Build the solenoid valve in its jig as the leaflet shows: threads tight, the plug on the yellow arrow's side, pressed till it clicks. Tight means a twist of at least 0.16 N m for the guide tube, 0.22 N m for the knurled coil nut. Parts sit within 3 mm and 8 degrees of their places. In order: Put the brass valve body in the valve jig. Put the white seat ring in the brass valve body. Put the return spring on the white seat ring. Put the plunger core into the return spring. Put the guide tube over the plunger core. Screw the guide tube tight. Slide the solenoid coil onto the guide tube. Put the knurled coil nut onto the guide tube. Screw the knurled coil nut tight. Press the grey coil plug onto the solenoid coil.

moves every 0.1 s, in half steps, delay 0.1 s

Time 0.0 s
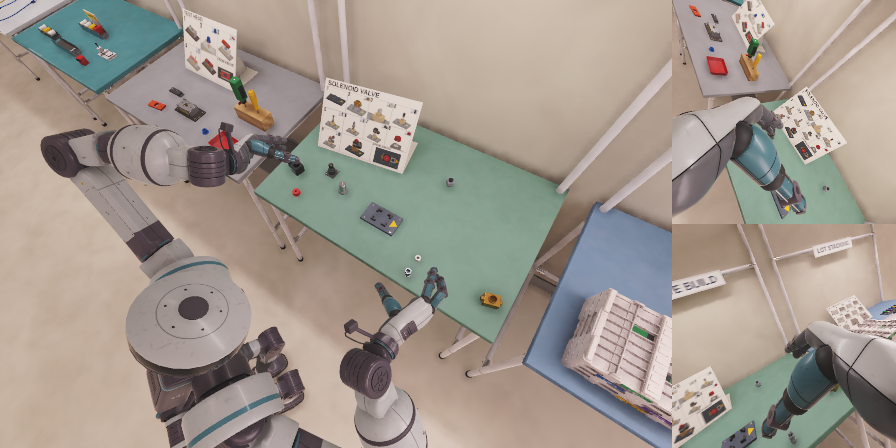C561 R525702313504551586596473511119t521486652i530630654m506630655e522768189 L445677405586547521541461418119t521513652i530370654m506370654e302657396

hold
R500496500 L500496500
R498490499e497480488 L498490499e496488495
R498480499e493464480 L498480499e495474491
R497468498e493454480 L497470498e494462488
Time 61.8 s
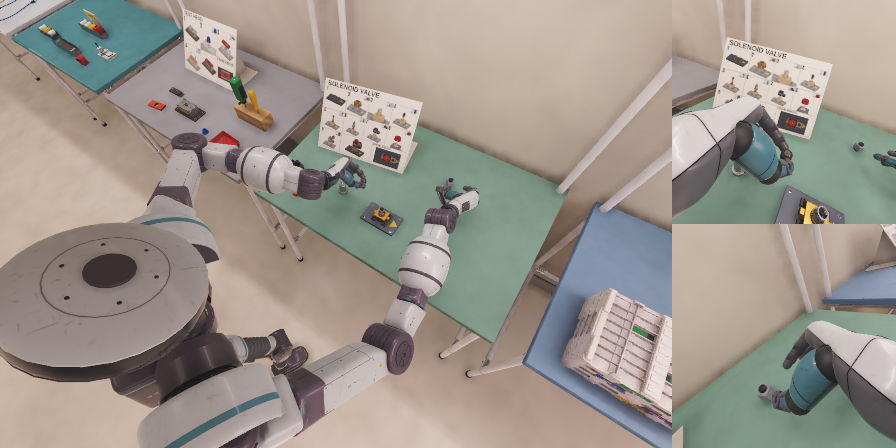C561 R592768426499558581600499502028t521525653i522591655m509554593e512743280 L503747424567574500500500400006t521462653i524426655m509445579e358711434

R500502500 L572506414500502500500e599572483
L558518431e579558480
L533530460
L512530484
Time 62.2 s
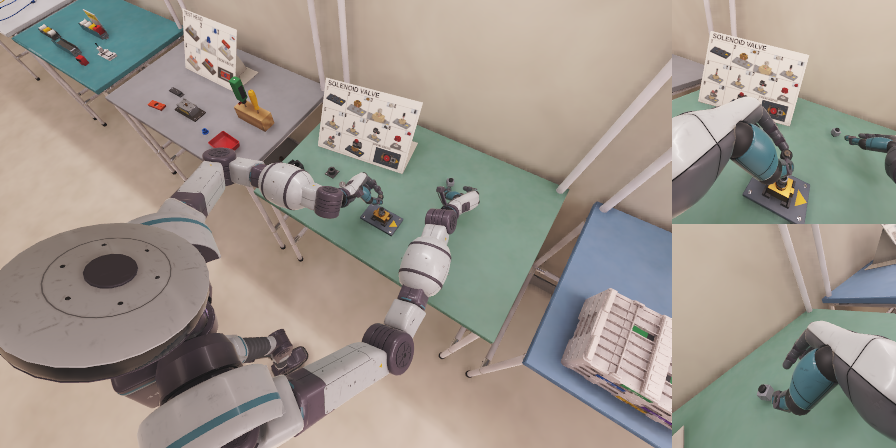C561 R592768426499558582600500502028t521525653i522591655m509554593e512743280 L515751409567574499499500400006t521462653i524426655m509445579e375723430

L500520497498502499500
hold
hold
hold
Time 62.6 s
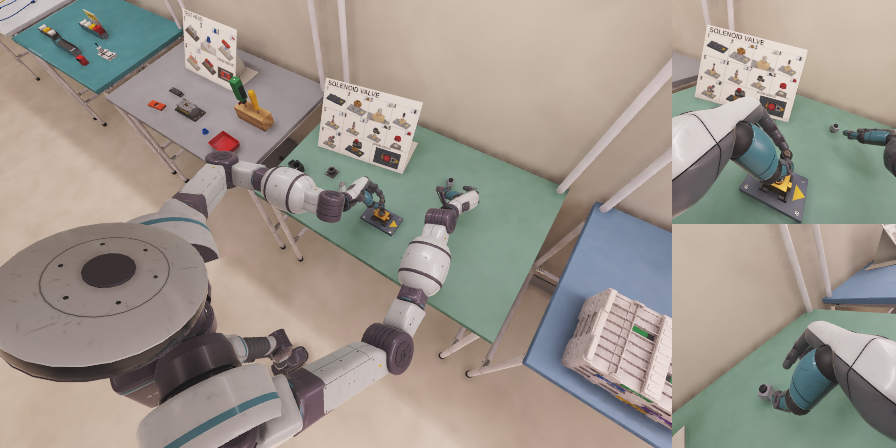C561 R592768426499558582600499502028t521525653i522591655m509554593e512743280 L515753409568574498498499400006t521462653i524426655m509445579e374724430

hold
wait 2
L500502500
L501506498
L501508498
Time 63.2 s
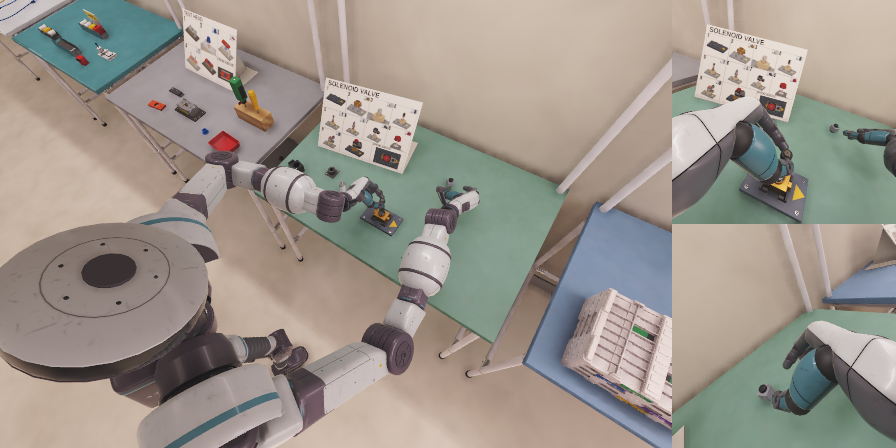C561 R592768426499558582600500502028t521525653i522591655m509554593e512743280 L515753409568574498498499400006t521462653i524426655m509445579e374724430

L500508500501500498500
L500508500
L498508499
L500506500t503483495m500499500
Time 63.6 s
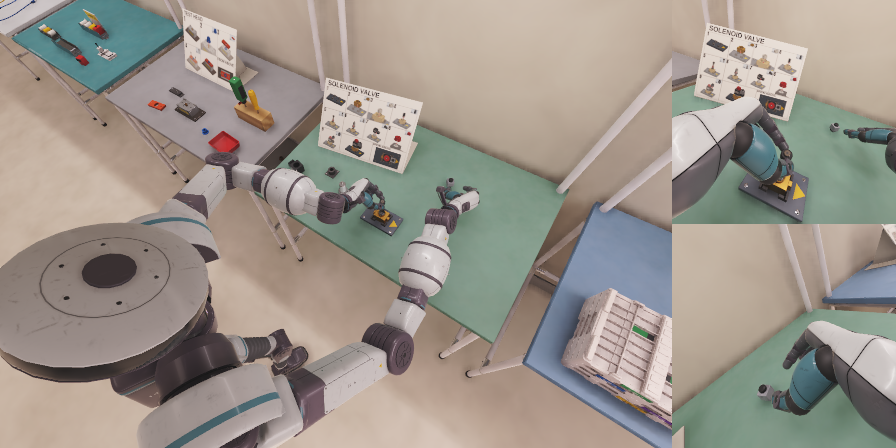C561 R592769426499558582600500502028t521525653i522591655m509554593e512743280 L515755409568573499498500400006t521462653i524426655m509445579e374725429

L500508500
L500510500
L500510500
L500510500
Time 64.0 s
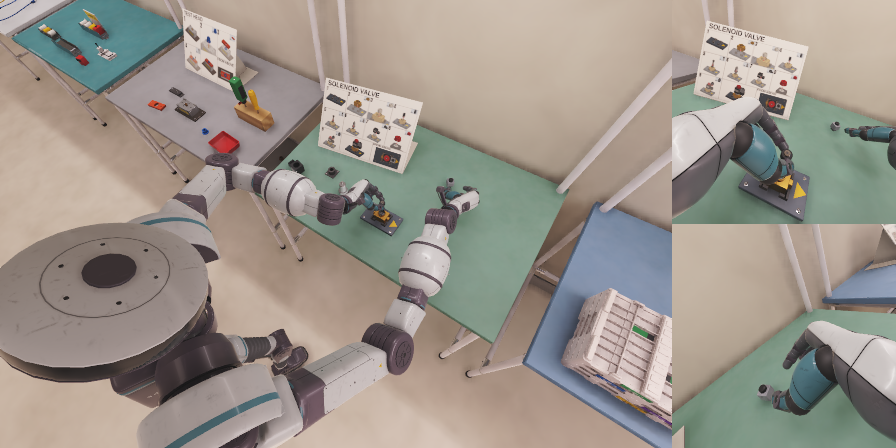C561 R592769426499558582600500502028t521525653i522591655m509554593e512743280 L515757409568573499498500400006t521462653i524426655m509444579e373726429

L500512500
L498512499
L498512499
L500512500
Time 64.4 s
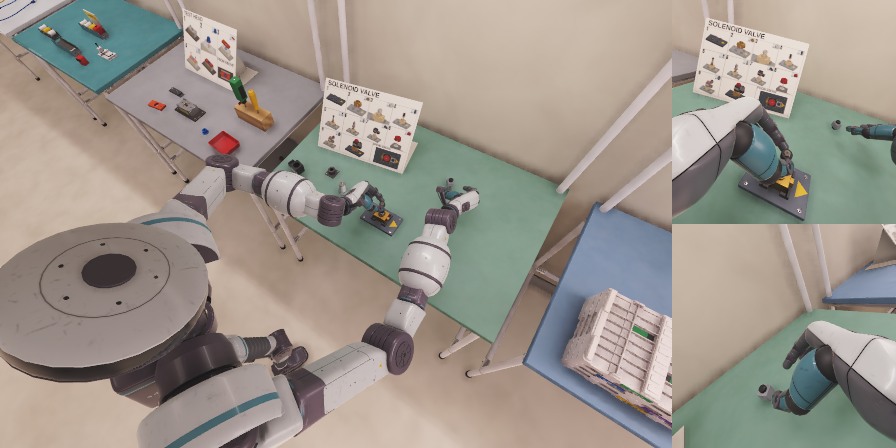C561 R592769426499558582600500502028t521525653i522591655m509554593e512743280 L515759409568573499498500400006t522462653i524426655m509444579e373727428

L500512500e502500501
L500510500e503498502
L502510501
L502510501
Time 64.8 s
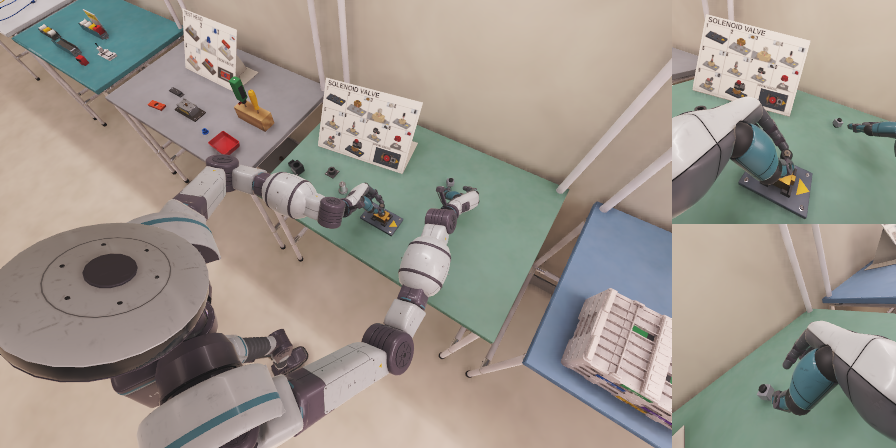C561 R592769426499558582600500502028t521525653i522591655m509554593e512743280 L515762409568573499498500400006t522462653i524426655m509444579e373727428

L500512500
L498510499
L500508500
L500506500
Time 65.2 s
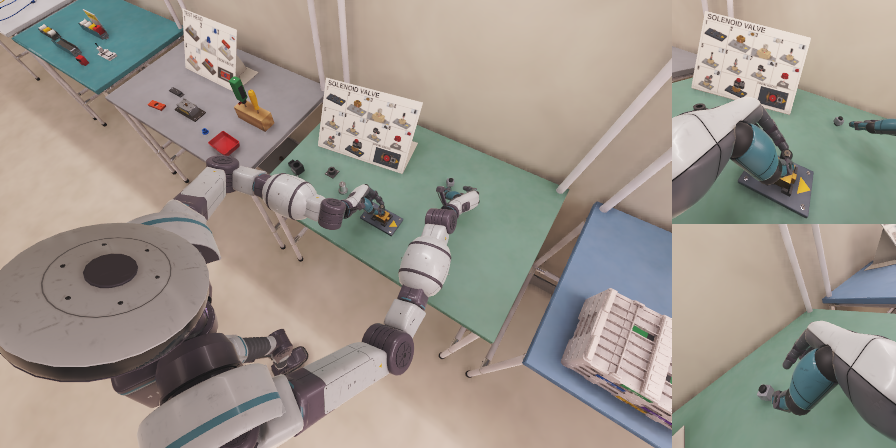C561 R592769426499558582600500502028t521525653i522591655m509554593e512743280 L515764409568573499498500400006t522462653i524426655m509444579e373728428

L500506500
R500500500 L500504500
hold
hold
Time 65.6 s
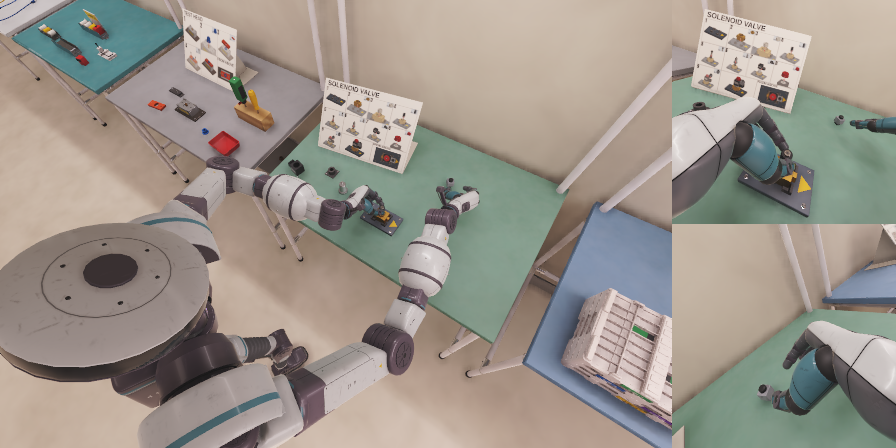C561 R592768426499558582600500502028t521525653i522591655m509554593e512743280 L515765409568573498498499400006t522462653i524426655m509444579e373728427

Lt501490497i501510497
Lt500498500i500502500
Lt500501500i500499500
hold
Lt500501500i500500499
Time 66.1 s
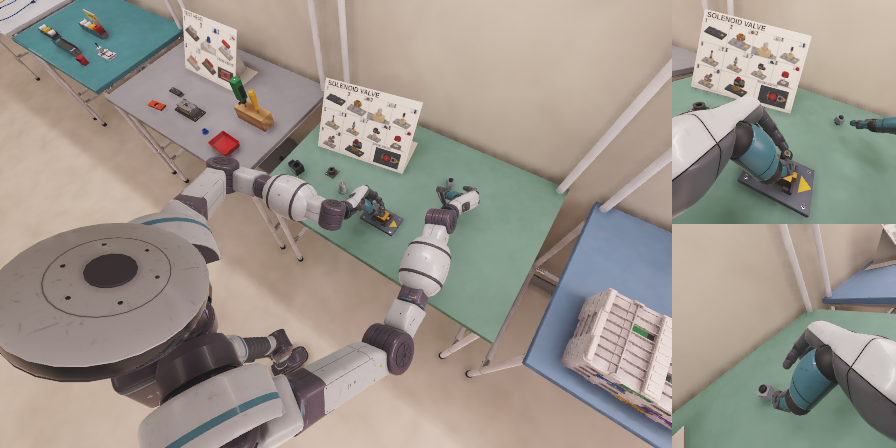C561 R592768426499558582600500502028t521525653i522591655m509554593e512743280 L515765409568573499498499400009t522464653i524425655m509444579e373728427

Li500499500
Lt501504500i500496500
Lt500505500i499492500m500499504
Lt500504500i499494500m500500506
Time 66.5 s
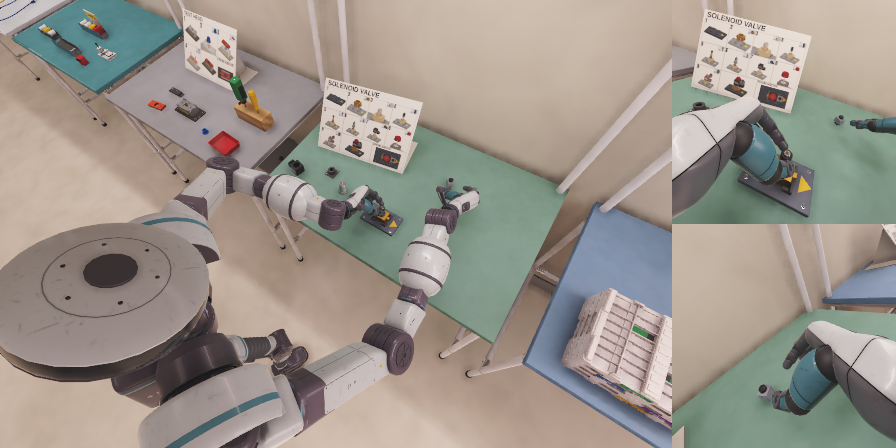C561 R592768426499558582600500502028t521525653i522591655m509554593e512743280 L515765409568573499498500400012t522466653i524422655m509444579e373728427

Lt499501500m500500507
Lt500498500m499500507
hold
hold
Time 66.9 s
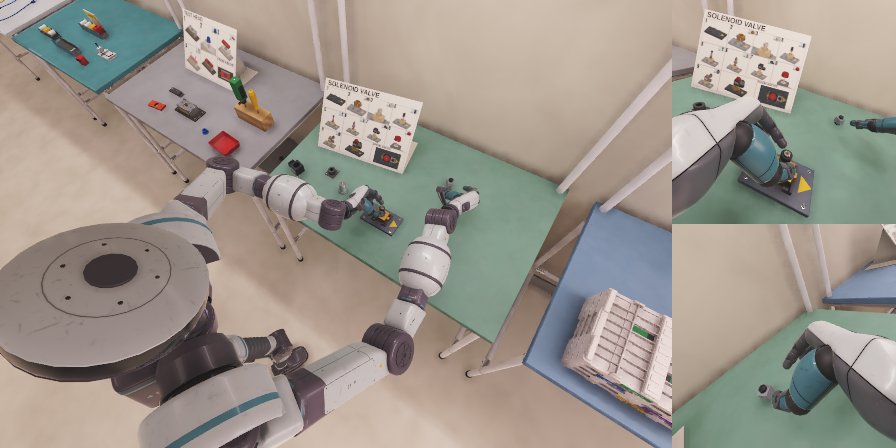C561 R592768426499558582600500502028t521525653i522591655m509554593e512743280 L515765409568573499498500400017t521468653i523417655m509444587e373728427

L494486501t500502500i500497500m500500502
L487470500t500503500m500500502
L480450500
L474438500i499499500m500501502e485464516
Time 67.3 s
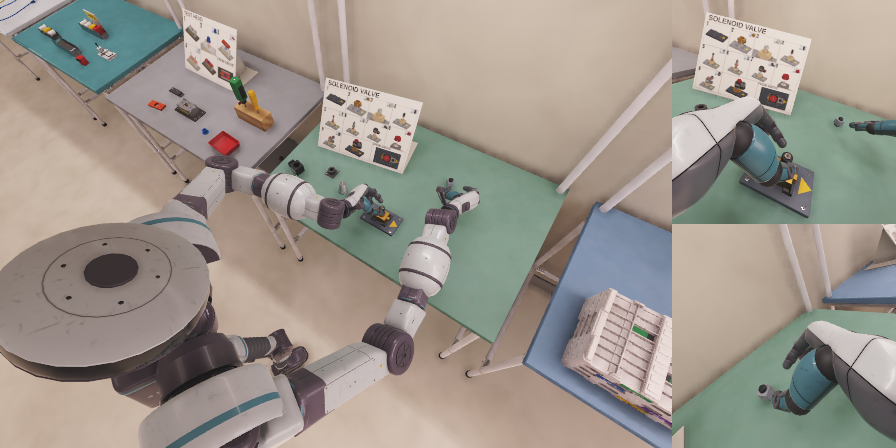C561 R592768426499558582600500502028t521525653i522591655m509554593e512743280 L514761409568573499498499400019t521469653i523415655m508444590e371726429

L476444502e487464517
L483460499
L490484500499500502500m500501501
hold
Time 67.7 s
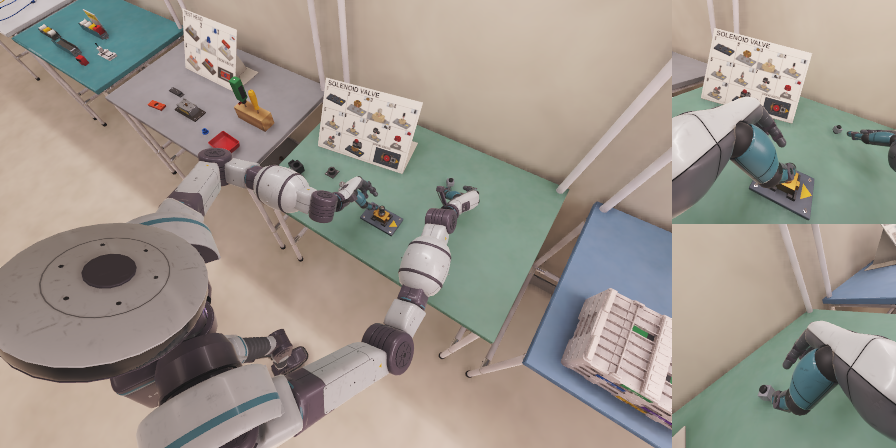C561 R592769426499558582600500502028t521525653i522591655m509554593e512743280 L509751409568573499498499400019t521470653i522414655m508445592e369721431

hold
hold
Li500499500
Lt500505501i500493501m500500505
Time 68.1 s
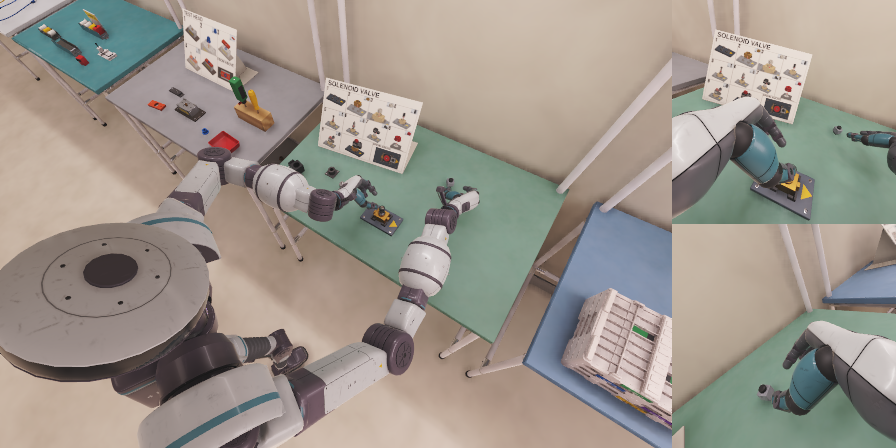C561 R592768426499558582600500502028t521525653i522591655m509554593e512743280 L509750409568573499499499400019t521470653i522414655m508446593e369721431

Lt499518502i500479502m499493527
Lt500533501i507467501m497465553
Lt500537498i510466498m498439554
Lt501528496i509477497m500434534
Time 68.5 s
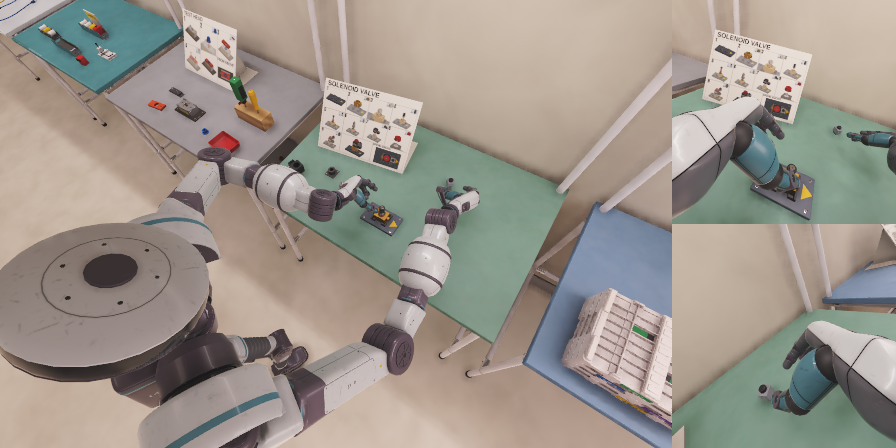C561 R592768426499558582600500502028t521525653i522591655m509554593e512743280 L509750409568573499499499400079t521499655i528382657m505417645e369721431

Li506488497m504455510
Lm503478501
Lt500502500m502492499
hold
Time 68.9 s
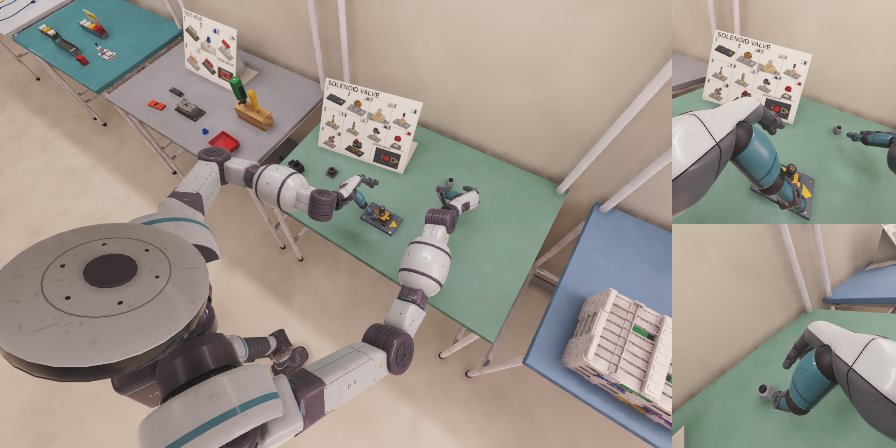C561 R592768426499558582600500502028t521525653i522591655m509554593e512743280 L509750409568573499499499400119t522514652i533373655m509371655e369721431

hold
hold
hold
L490500513501506506500t500493501i500502500m500503500
L479500527502512514500t500489501i500505500m500506500
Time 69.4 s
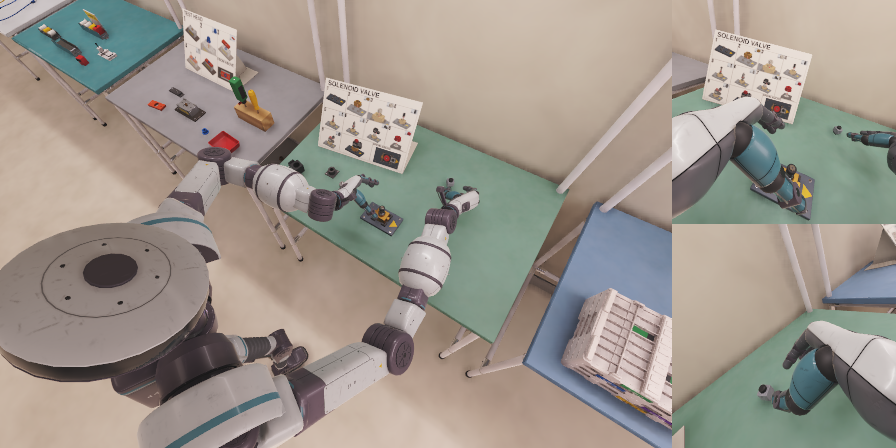C561 R592768426499558582600500502028t521525653i522591655m509554593e512743280 L509750409568574498498499400119t521514652i534373655m509370654e367719432

L463500552502522524500t500487501i500507500m500509500
L449502569503532532500t500488500i500506498m500510500
L435500584507538540500t500489500m500511500e426394524
L430500587511542544500t500489500i500504499m500511500e434398517
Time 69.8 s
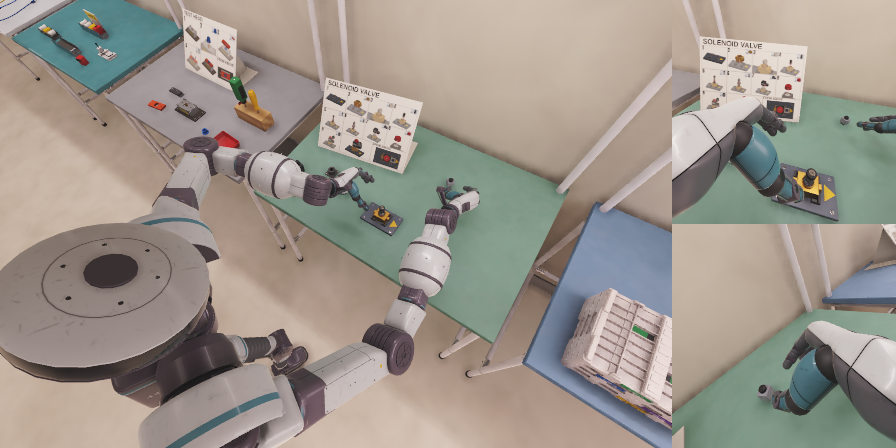C561 R592768426499558582600500502028t521525653i522591655m509554593e512743280 L500752420551586490480500402096t522498653i533384655m509380654e355703436

L433504587516544545500t500489500i501506500m500511500
L440512578519546545500t500488500i501509500m500511500
L449518567519542540500t500488500i500511500m500511500
L458526554518534532500t500489500i500511500m500512500
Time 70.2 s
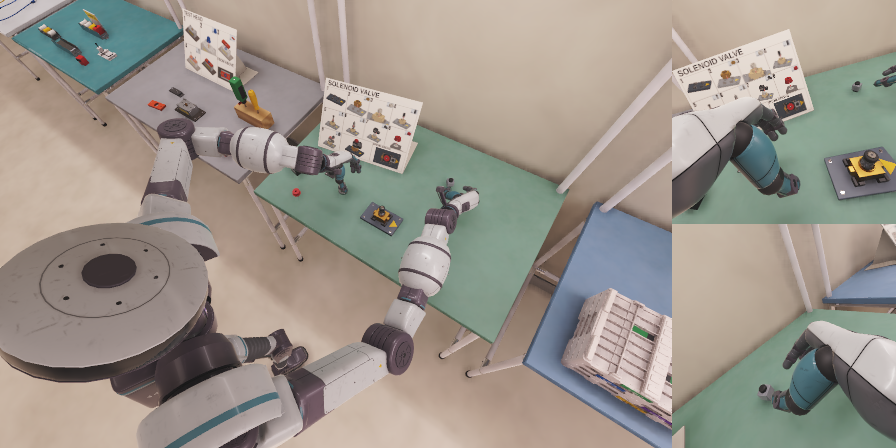C561 R592769426499558582600500502028t521525653i522591655m509554593e512743280 L485754437517598490449500414071t522485653i534392655m509394654e347690438

L473532532516524522500i500511500m500512500
L485530516512516514500t500499500i500511500m500505500
L495520506507508508500t500499500i500505500m500504500
L499508502t500503500i499500500m500501500
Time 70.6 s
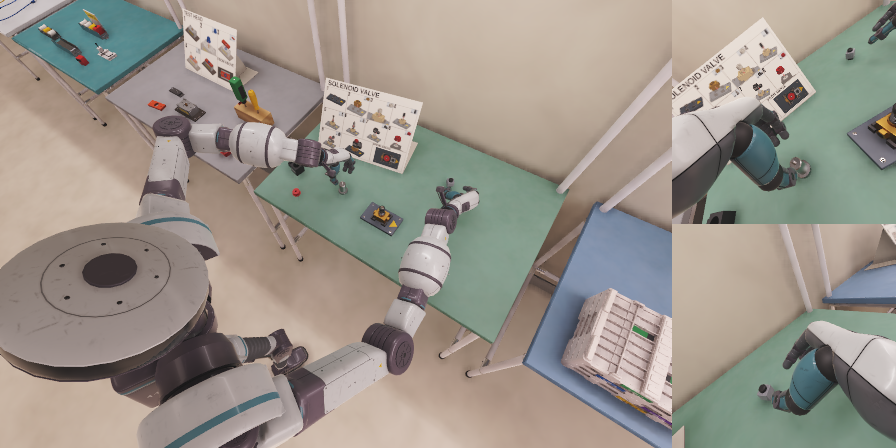C561 R592769426499558582600500502028t521525653i522591655m509554593e512743280 L479760444501600499436500423051t522477653i534405655m509406654e347690438

Lt500497500i500501500m500503500
L500500500500500500500t500501500m500501500
L500500500t500498500m500501500
Lt500491499i500505499m500504499
Lt500499500i500501500m500501500
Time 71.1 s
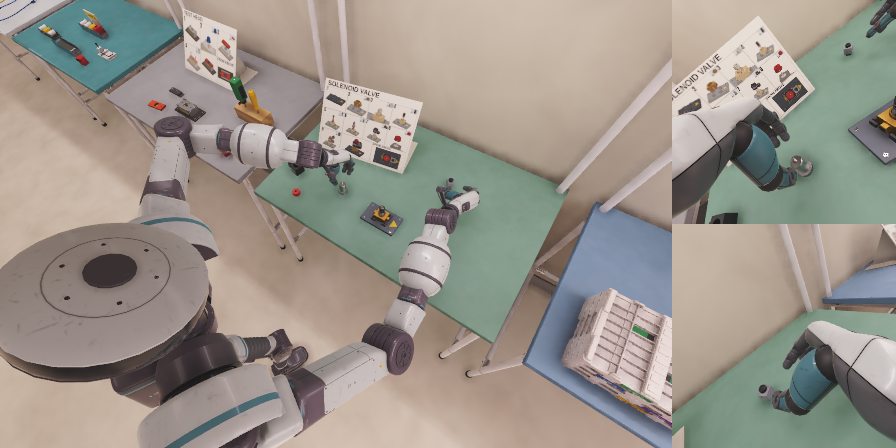C561 R592768426499558582600500502028t521525653i522591655m509554593e512743280 L479761444500600500435500424049t522477653i534407655m509408654e347690438

Lm500499500
L500502500
L500512500
L501528498
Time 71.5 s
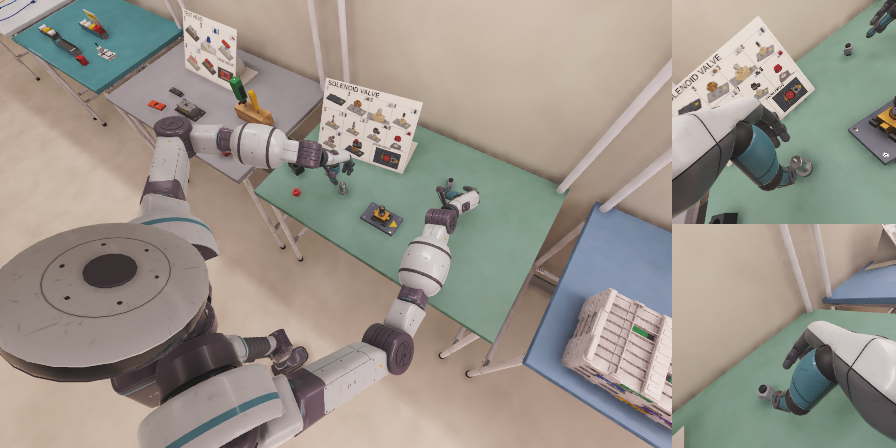C561 R592768426499558582600500502028t521525653i522591655m509554593e512743280 L479761444500600500435500424047t522475653i534408655m509408654e347691437

L503546500
L502556501
L500554500
L500544500501502498500
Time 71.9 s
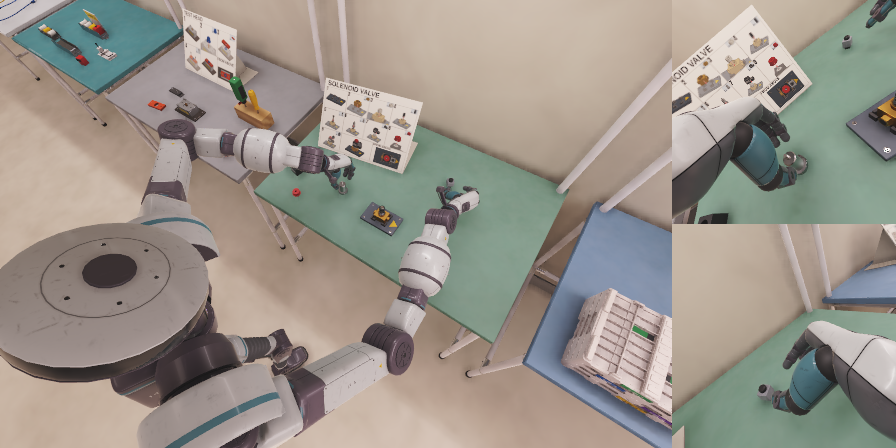C561 R592769426499558582600500502028t521525653i522591655m509554593e512743280 L479771444500600499436499424047t522476653i534408655m509408654e348695437

L500534500e506506499
L500528500
L500514500
hold
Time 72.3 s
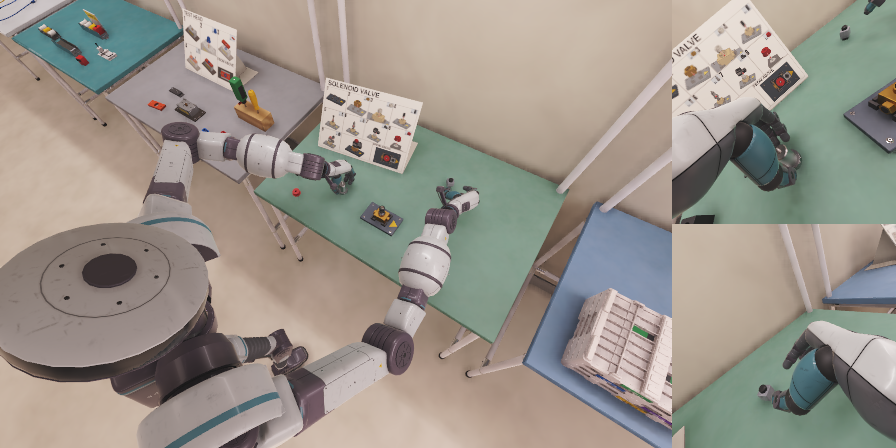C561 R592768426499558582600500502028t521525653i522591655m509554593e512743280 L479778444501600500435500424047t522476653i534408655m509408654e349696437

hold
L500500500t500499500i500502500m500501500
Lt500496500i500505500m500504500
hold
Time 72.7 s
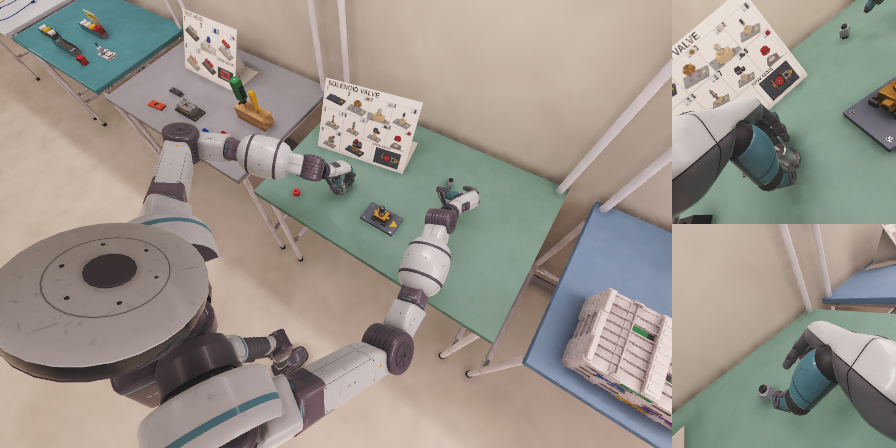C561 R592768426499558582600500502028t521525653i522591655m509554593e512743280 L479778444501600500435500424045t522475653i534410655m509409654e349696437

Lt500496500i500505500m500504500
Lt500496500i500505500m500504500
Li500505500m500504500
Lt500497500i500505500m500504500
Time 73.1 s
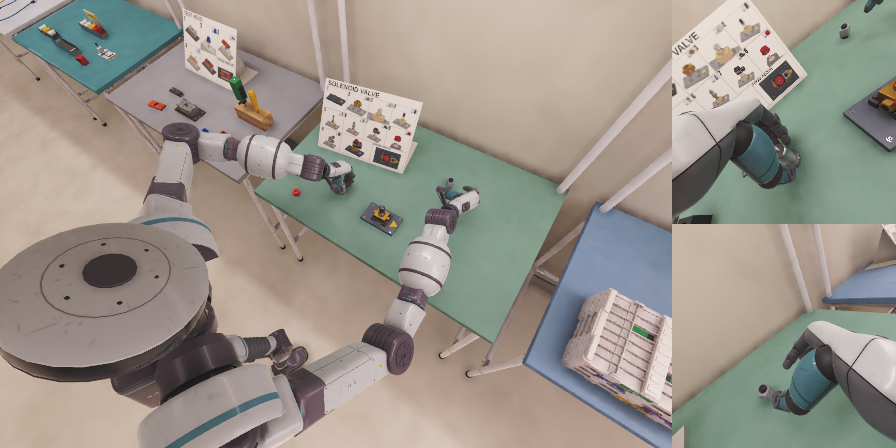C561 R592768426499558582600500502028t521525653i522591655m509554593e512743280 L479778444501600500435500424034t522470653i534416655m509414654e349696437

Lt500496500i500505500m500504500
Li500505500m500504500
Lt499496500i500505500m500504500
Lt499496500i500505500m500504500
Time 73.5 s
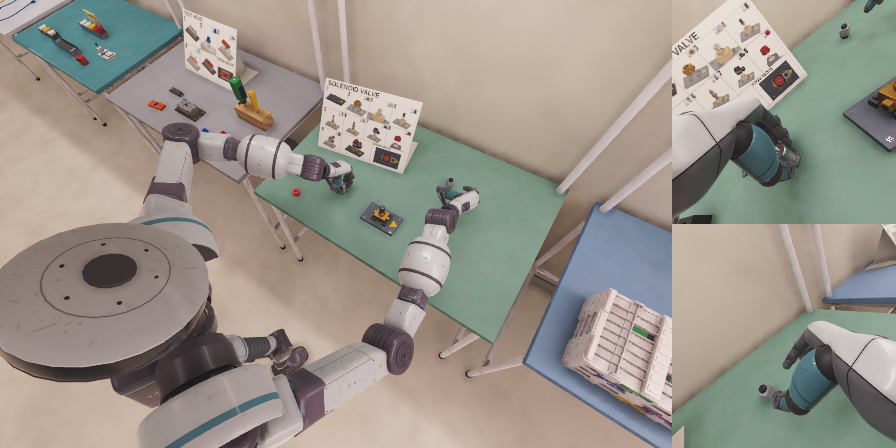C561 R592768426499558582600500502028t521525653i522591655m509554593e512743280 L479778444501600500435500424025t522466653i534422655m509419654e349696437

Lt500496500i500505500m500504500
Lt500501500i500501500m500504500
Lt500501500m500505500
Lt500496499i499503499m500501500
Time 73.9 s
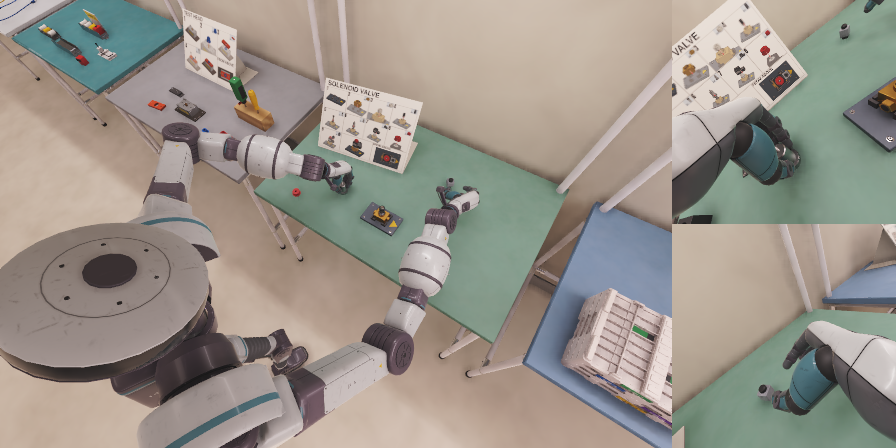C561 R592768426499558582600500502028t521525653i522591655m509554593e512743280 L479778444501600500435500424022t521466653i534424655m509423655e349696437

Lt501489498i499506499m500501499
hold
Lt501489497i499505498m500502498
Li499506498m500504499
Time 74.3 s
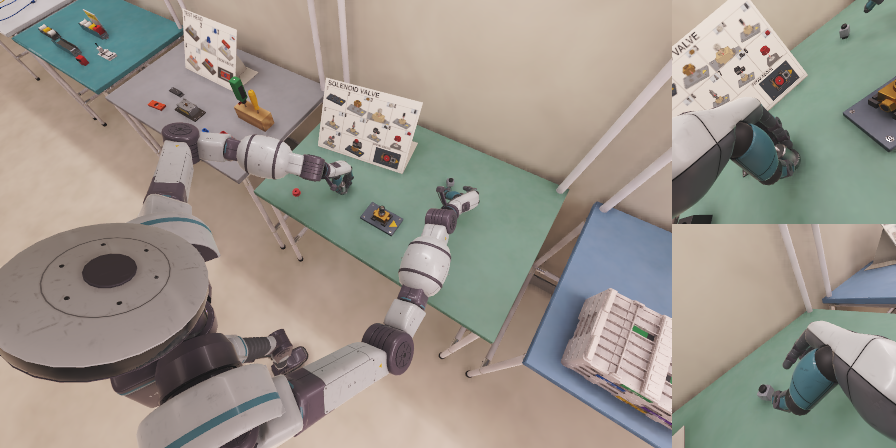C561 R592768426499558582600500502028t521525653i522591655m509554593e512743280 L479778444501600500435500424019t521463653i534425655m509422654e349696437

hold
Lt501490498m500504499
L500498500
L501484498500498500500
L505464496500496500500
L522442481500492500500
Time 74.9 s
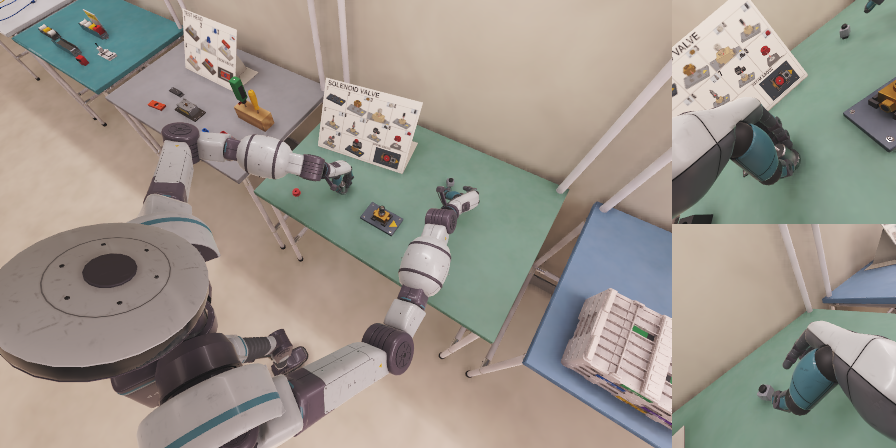C561 R592769426499558582600500502028t521525653i522591655m509554593e512743280 L479776444501600500436500423019t521464653i534425655m509423654e349695437

L539430462500488500500
L561428444500482500500t501488497i499507498m500504498
L574434431500480500500t501487497i499508498m500505498e599542506
L581440424502478501500t502486496i499508497e620546502
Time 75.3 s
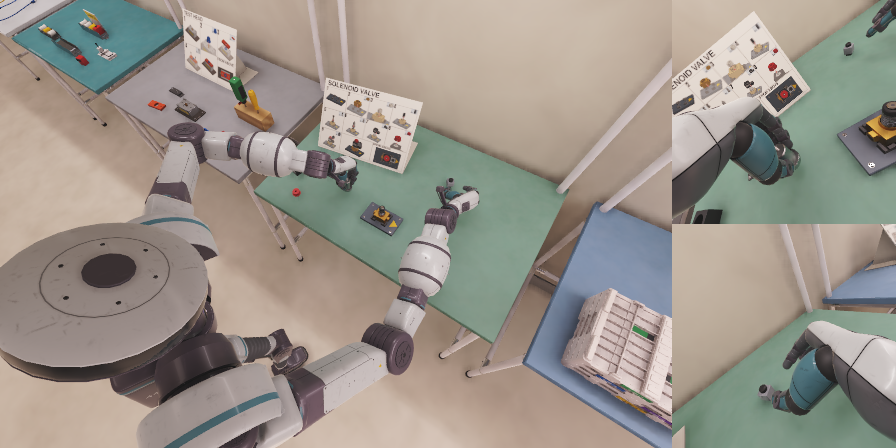C561 R592768426499558582600499502028t521525653i522591655m509554593e512743280 L489762435502600500444501417019t521463653i534425655m509423654e362701438

L585446422502480501500e630548495
L588450419500480500500e639546486
L583458418499478502500e643542479
L579474424502478501500e636536471
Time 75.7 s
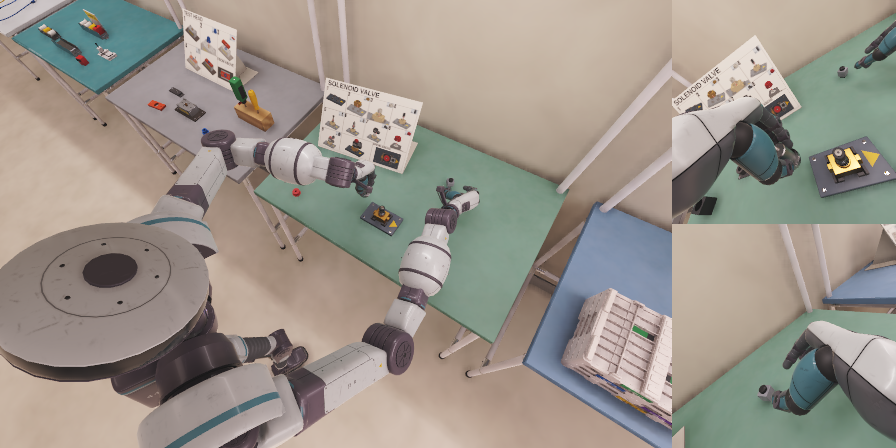C561 R592769426499558582600500501028t521525653i522591655m509554593e512743280 L506751419502600500457500410018t522463653i534425655m509423654e389711436

L568496434502480501500e616532468
L542518459502488501500
L517528485
L501520498500498500500
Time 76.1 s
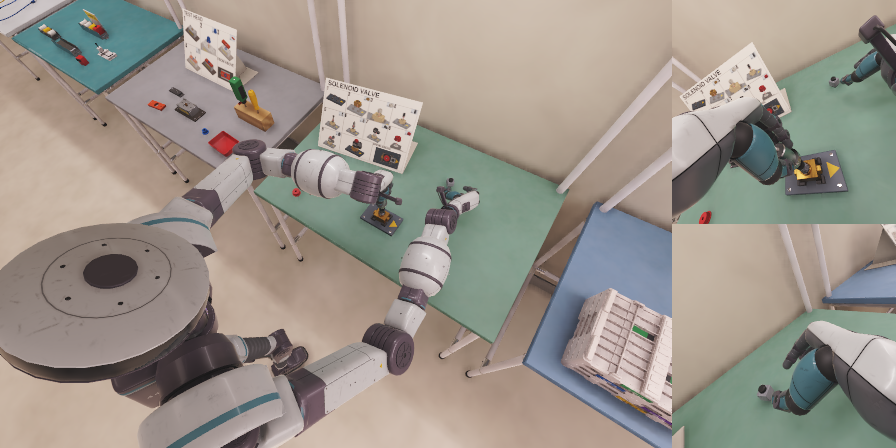C561 R592769426499558582600500501028t521525653i522591655m509554593e512743280 L518751408501600501468501405018t522463653i534425655m509423654e405716431

hold
hold
L501500498
hold
